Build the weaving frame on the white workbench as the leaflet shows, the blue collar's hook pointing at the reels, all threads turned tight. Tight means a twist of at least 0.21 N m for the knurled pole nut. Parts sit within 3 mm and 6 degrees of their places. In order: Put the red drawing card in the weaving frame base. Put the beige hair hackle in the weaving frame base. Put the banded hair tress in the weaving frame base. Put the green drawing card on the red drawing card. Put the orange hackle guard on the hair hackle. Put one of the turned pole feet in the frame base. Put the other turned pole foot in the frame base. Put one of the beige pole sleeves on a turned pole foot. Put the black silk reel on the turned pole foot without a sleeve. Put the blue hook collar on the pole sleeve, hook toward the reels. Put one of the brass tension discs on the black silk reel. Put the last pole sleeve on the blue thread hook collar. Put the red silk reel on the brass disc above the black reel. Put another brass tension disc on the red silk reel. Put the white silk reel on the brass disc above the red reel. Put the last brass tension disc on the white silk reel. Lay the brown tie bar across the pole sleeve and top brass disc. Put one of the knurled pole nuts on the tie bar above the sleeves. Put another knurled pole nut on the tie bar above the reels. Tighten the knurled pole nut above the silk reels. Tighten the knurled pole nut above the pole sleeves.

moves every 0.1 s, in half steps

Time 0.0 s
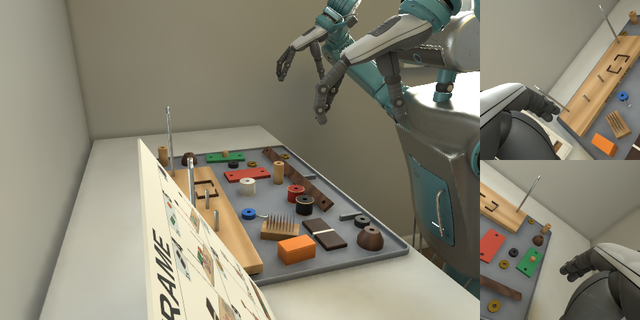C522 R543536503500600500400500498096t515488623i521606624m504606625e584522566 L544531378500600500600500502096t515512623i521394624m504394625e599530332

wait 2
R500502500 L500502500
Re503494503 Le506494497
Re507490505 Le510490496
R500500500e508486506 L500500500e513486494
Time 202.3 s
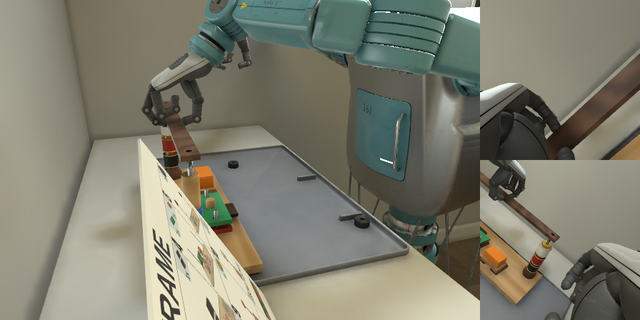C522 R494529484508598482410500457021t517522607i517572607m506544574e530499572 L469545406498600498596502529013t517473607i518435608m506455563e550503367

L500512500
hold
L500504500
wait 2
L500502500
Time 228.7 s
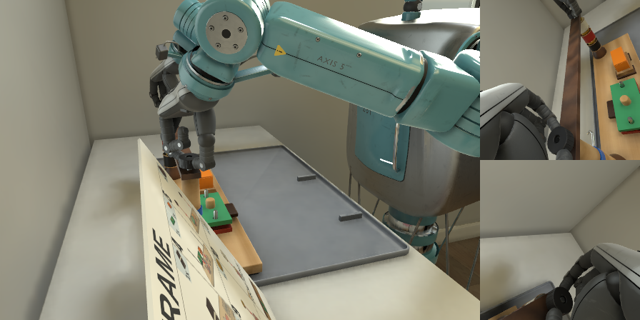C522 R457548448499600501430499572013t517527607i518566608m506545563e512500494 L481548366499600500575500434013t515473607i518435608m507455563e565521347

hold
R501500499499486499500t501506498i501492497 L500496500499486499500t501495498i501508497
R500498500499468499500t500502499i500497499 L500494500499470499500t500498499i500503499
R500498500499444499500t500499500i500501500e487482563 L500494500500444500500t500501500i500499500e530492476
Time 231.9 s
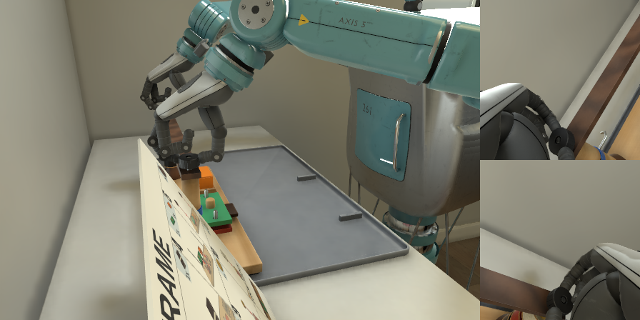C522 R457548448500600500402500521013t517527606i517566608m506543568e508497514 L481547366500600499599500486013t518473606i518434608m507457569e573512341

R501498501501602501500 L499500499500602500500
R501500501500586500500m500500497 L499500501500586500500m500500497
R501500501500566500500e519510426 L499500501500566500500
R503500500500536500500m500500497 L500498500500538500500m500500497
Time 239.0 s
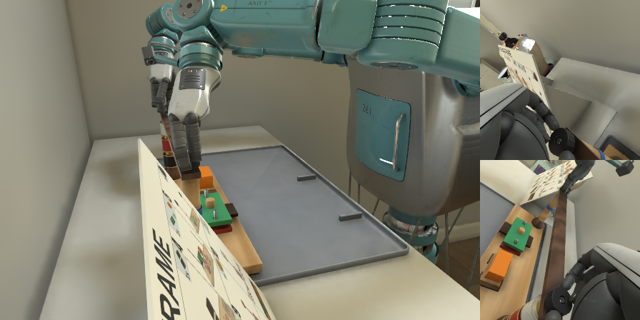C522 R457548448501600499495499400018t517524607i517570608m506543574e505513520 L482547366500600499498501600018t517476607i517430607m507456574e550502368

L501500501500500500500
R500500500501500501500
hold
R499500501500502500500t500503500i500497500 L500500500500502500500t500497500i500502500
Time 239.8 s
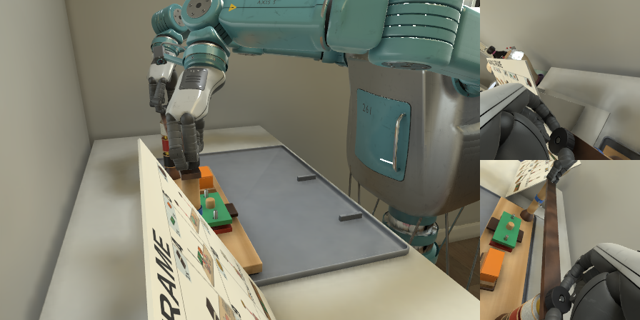C522 R456548448500600500474500403014t517526607i518567608m506543574e506511526 L481547367500600499518501598013t517473607i517433608m507456574e553502362

R501500501500590500500t500503498i500495498m500500498 L501500499500590500500t500497498i501505498m500500498e559494428
R500500503500596500500t501508497i501493496m500500497 L501500499500594500500t499494497i501509497m500500497
R500500503500600500500m500500497 L501500499501600499500t500493497i501508497m500500497
R500500500500606500500t501508497i502490496m500500497e505458463 L500500500500606497500t500492497i501509497m500500497
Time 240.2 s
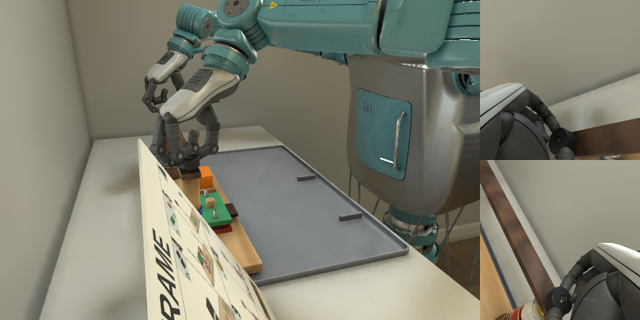C522 R457548448500600500420501439013t517527606i517566608m506543571e507503529 L481547366500600499575501566013t518473606i517434607m507456571e565502349

R500500500500610500500m500500497 L500500500501608499500m500500497
R500498500499610501500m500500497 L500500500501608499500m500500497
R500500500499606501500m500500497e508482410 L500502500500606500500m500500497e521526478
R500500500500604500500m500500497 L500502500500604500500i502509496m500500497
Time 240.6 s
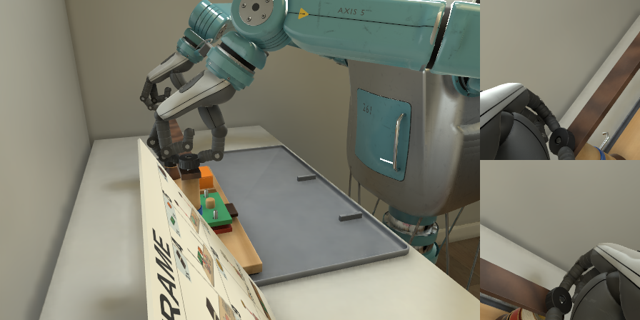C522 R457548448500600499401500511013t517527606i518566608m506543568e508498515 L481547366500600499600500496013t518472606i517434608m507456568e573508341

R500500500501600499500 L499502499501600499500
R501500499501588499500m500500497 L497502500501586499500m500500497
R501500499500568500500 L499500501500568500500
R500500500500540500500 L500500500500540500500
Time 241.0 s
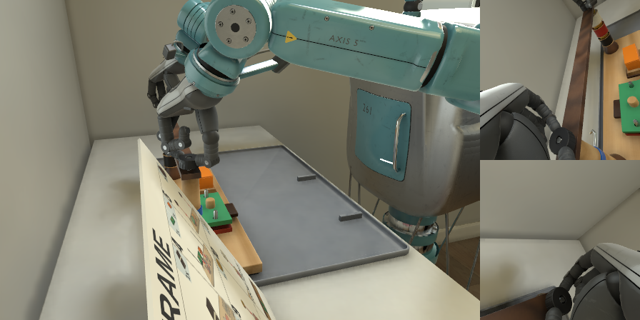C522 R457548448500600500425500566013t517527606i518566608m506543564e511499496 L481547366499600499579500439013t518473606i518434608m507456564e568512344

Rm500501499 Lm500499498
hold
hold
R500500500500488500500t500504499i500495498 L500500500500486500500t500496499i501505499m500500501
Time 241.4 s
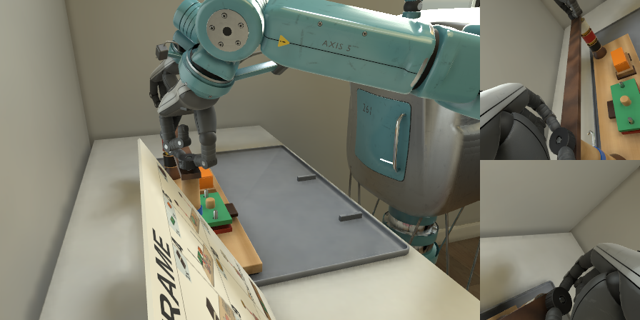C522 R457548448499600500430500571013t517527607i518566608m506544563e512500494 L481547366499600499575500434013t518473606i518434608m507455562e567513345

R500500500500470500500t500500501i500499500m500499500 L500500500500470500500t501500500i500501500m500501501e519488485
R499500499500444497500t500499500i500501500e488482559 L500500500500444500500t500501500i500499500
R500500500500424497500t499498500i500502500 L500500500500424500500t500502500i500498500
R500502500500408497500t499497500i500503500 L500500500500408500500t499503500i499497500
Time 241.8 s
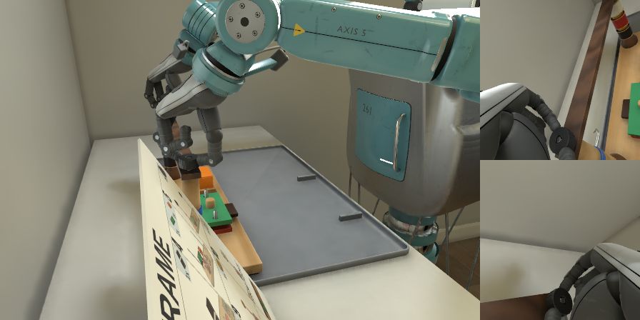C522 R457548448500600500409500542015t518526607i517567609m506543563e509497505 L481547366500600499594500465015t518474607i518432608m507456563e572509342

R499500501499402499500t499497500 L501500501500402500500
R499500501499396499500e492512593 L501500501501394501500m500500501
R500500500500388500500t500500499i500501499m500500505 L501500501501388501500m500501505
R500500500500388500500m500500506 L500500500500388503500m500500506e455470543
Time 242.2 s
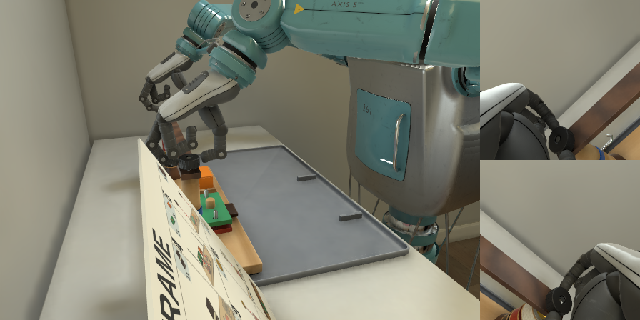C522 R457548448500600501402500480018t517523607i517569609m506543563e507500524 L482547366500600499596500527018t517476607i517430608m507456564e571504344

R497502500499394499500m500499507 L499500501500394503500m500500506
R497500500499400499500m500500506 L497498500499398501500m500500506
R497500500499402499500m500501505 L500500500500400500500
R497500500497404500500 L501500501500404500500m500500503e441494575
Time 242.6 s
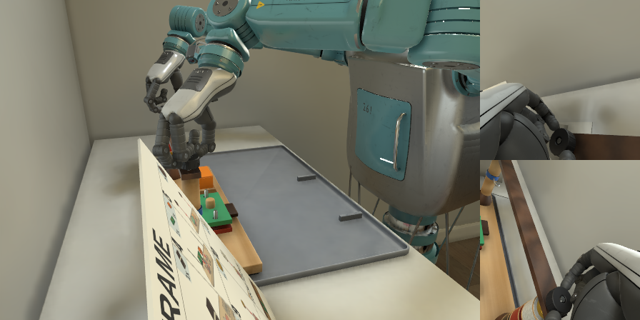C522 R457548448500600501449501414018t517524606i517570608m506543572e506508529 L481547366500600499545501590018t517476607i517430608m507457572e559501356

R499502499499416501500 L501500501500416500500
R501502499499432501500 L500500503500434500500
R501500499500460500500 L501500501500462500500
R501500499 L501502501500486500500
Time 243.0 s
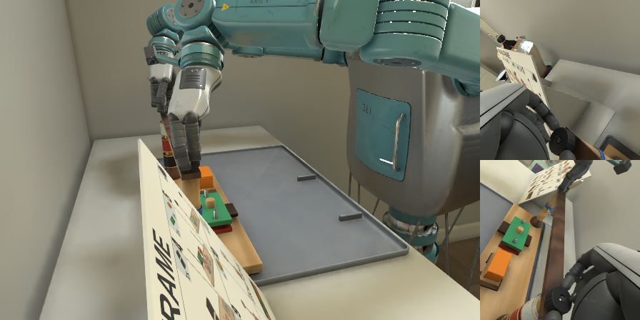C522 R457548448500600499494499400018t517524606i517570608m506544574e505513521 L482547367500600499499501600018t517476607i517430608m507457574e550501368

Lm500500501
L500500500500500500500
hold
hold
R500500500500514500500t500503500i500497500e501490516 L500500500500514500500t500497500i500503500
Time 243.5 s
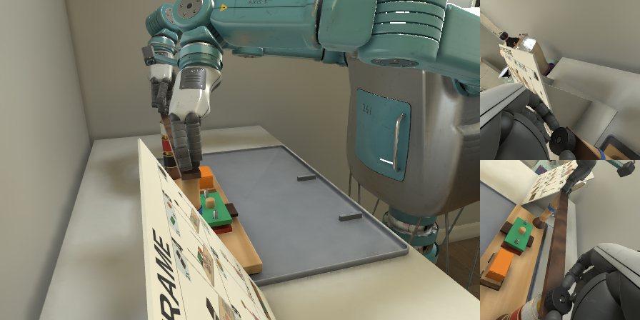C522 R457548448500600500495500400018t517524606i517570608m506544574e505512520 L482547367500600499497501600018t517476607i517430608m507457574e550501368

R499500501500530500500t500505500i500495500 L499500499500530500500t500495500i500505500
R500500503501554501500 L499500499500556500500
R501500501501576501500t501503500i500499500 L500500500500576500500t500498500e546492437
R501500501500590500500t501501499i501497498 L501500499501590499500t500499499i501503498m500500499
